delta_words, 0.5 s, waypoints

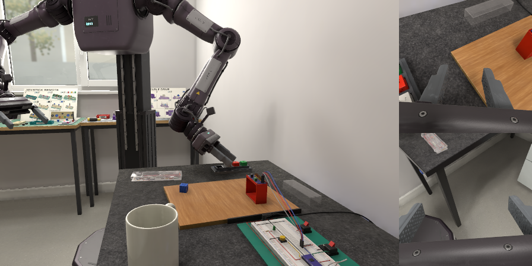R -590 133 928, 76 53 -37, -44 1 -90, 110. L 97 241 836, 77 58 -28, -34 0 -94, 44. Base. Camera 1052, 0 18 98, 100 0 0

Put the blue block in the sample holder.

R right 0 L left 44 up 1 near 53 cw 33 B500500500
